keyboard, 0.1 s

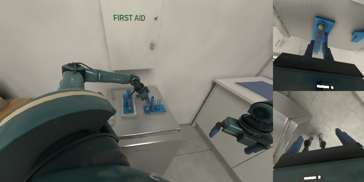R 395 406 191, 5 100 6, 84 -1 -55, 110. L 89 448 505, 50 86 6, -13 0 99, 29. Base. Head 51 36. Camera 1411, 0 58 81, 100 0 0

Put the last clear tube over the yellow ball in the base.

L> f5 x6
